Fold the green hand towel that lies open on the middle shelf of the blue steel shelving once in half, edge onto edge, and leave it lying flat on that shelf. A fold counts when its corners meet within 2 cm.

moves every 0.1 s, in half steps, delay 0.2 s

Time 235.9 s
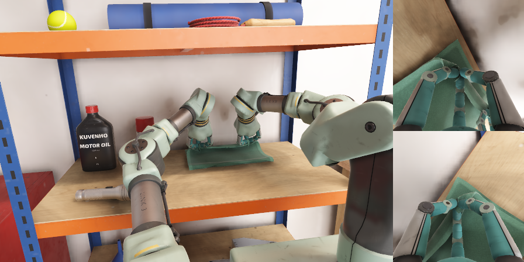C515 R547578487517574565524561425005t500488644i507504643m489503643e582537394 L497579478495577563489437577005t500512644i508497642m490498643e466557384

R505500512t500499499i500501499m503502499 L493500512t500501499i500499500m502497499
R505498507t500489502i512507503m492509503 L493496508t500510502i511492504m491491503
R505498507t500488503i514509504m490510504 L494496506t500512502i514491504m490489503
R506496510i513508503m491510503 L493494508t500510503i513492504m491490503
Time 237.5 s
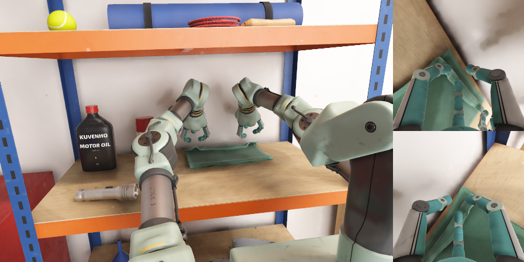C515 R549570494517574565524561425032t500476647i521512647m479512647e570545394 L494570483495577563489436576033t500524647i521488646m479488646e474551385

hold
hold
hold
hold
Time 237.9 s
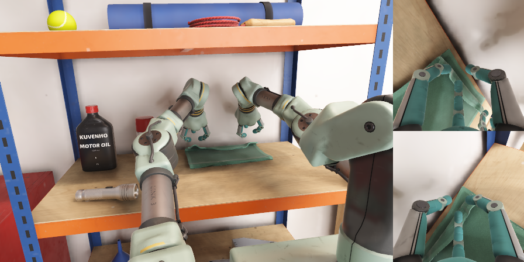C515 R549570494517574565524561425032t500476647i521512647m479512647e570545394 L494570483495577563489437577033t500524647i521488646m479488646e474551384

L501496494
hold
hold
hold
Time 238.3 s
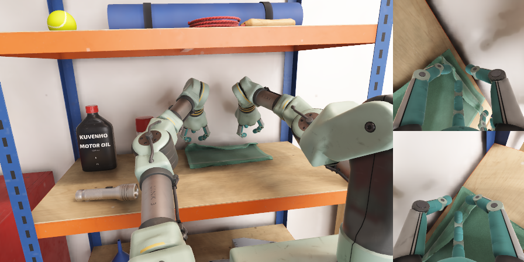C515 R549570494517574565524561425032t500476647i521512647m479512647e570545394 L494570483495577563489437577033t500524647i521488646m479488646e474551384

L500498496
hold
hold
hold
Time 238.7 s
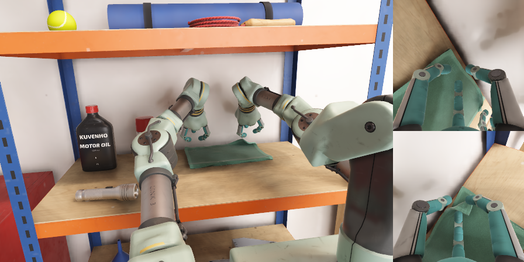C515 R549570494517574565524561425032t500476647i521512647m479512647e570545394 L494570483495577563489437577033t500524647i521488646m479488646e473551384

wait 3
R496496475496500500500t500495500i504503500m496502500 L509492480500502500500t500506500i506497500m495497500
R488492454489498498500t500486500i512507500m489507500 L518486462t500515500i513493500m488493500
R481488417481496496500t500479500i518511500m482511500 L528482428503506499500t500521500i519489500m481489500
R481486389477496496500t500480500i518510500m482511500 L532480401503506499500t500519500i517490500m482490500
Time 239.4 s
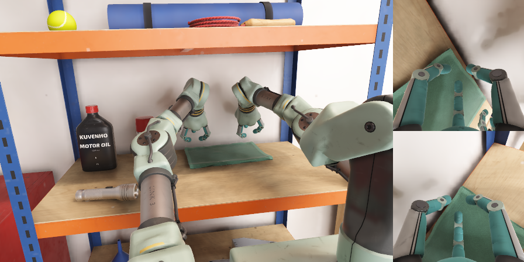C515 R548570493517574564524560424037t500473647i523513647m477513647e570545394 L494570482495577563489437577039t500528647i524486646m476486646e473551384

R489490371478498494500t500487499 L532486377504508498500e408502472
R501494364482500494500 L530490369501508498500
R510498367494502494500i503502500e583424460 L530500369498506496500m498499500
R517500371504504498500 L530504374
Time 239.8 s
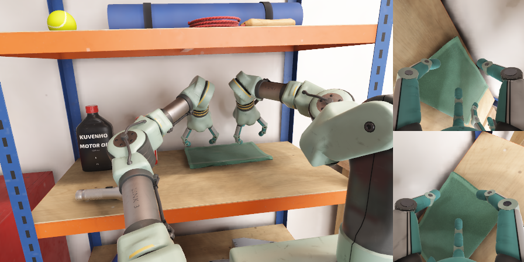C515 R545568477518580557527551418081t500451647i541524647m458524647e578533390 L499567468497576565491435576081t500549647i542476646m458476647e461550380

R522500371515506502500 L532508373493500496500
R525500369524506507500 L532508370490498497500
R527498366526506511500 L528506368488496497500
R528498361528504516500 L525502366487494499500
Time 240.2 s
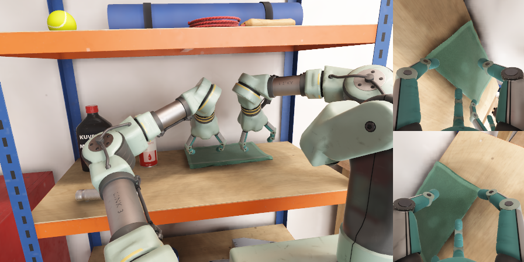C515 R548568457521579558526553419084t500450646i543525647m457525647e592520383 L504569448500577564491436577083t500550647i543475646m457475647e450549375

R527496363520504521500 L520498370484494500500
R527498363513502526500 L514494372482496503500
R524496375502500529500 L509492385482496503500
R520496389494498526500 L504490398482498503500
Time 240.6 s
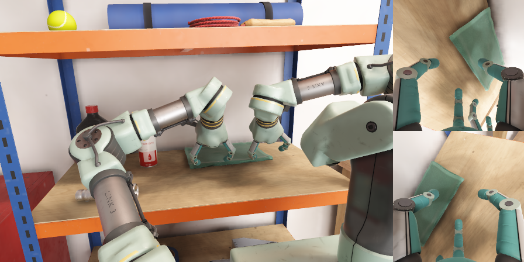C515 R552567437516571569519566427084t500450646i543525647m457525647e606511374 L507569428499581559489442580083t500550647i543475646m457475647e446545371

R516496412490496524500 L502492418485498503500
R512496431489496519500 L500492437486498504500
R509496457 L500494461
L500494479495500501500
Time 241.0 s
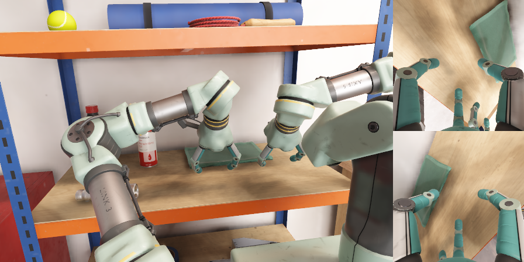C515 R555567420504573568510567427084t500450646i543525647m457525647e619510368 L508568412497586551488449585083t500550647i543475646m457475647e445540367

L501498491
L500498496
R499498497
hold
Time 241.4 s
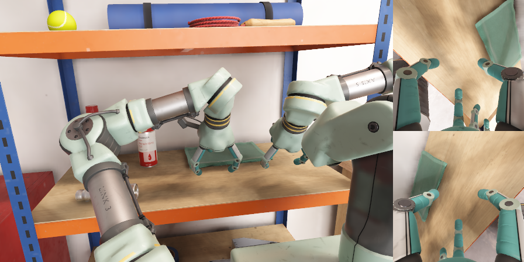C515 R555567416501575566508565425084t500450646i543525647m457525647e623510367 L508568408496587549489451587083t500550647i543475646m457475647e446538366

hold
hold
L500498500
hold
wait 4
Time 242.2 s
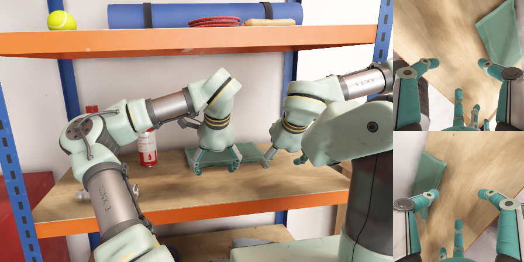C515 R555567416501575566508565425084t500450646i543525647m457525647e623510367 L508568409496587548489451587083t500550647i543475646m457475647e446538366

hold
hold
hold
hold
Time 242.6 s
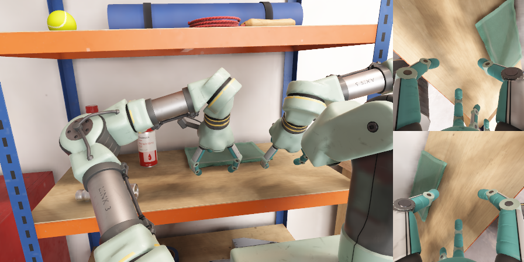C515 R555567416501575566508565425084t500450646i543525647m457525647e623510367 L508568409496587548489451587083t500550647i543475646m457475647e446538366

hold
hold
hold
hold
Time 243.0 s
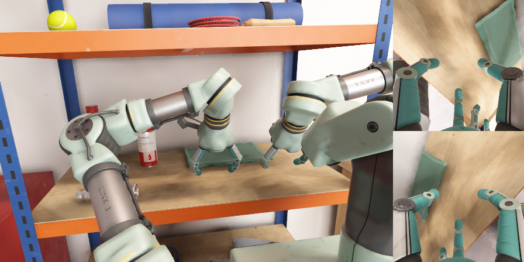C515 R555567416501575566508565425084t500450646i543525647m457525647e623510367 L508568409496587548489451587083t500550647i543475646m457475647e446538366

done
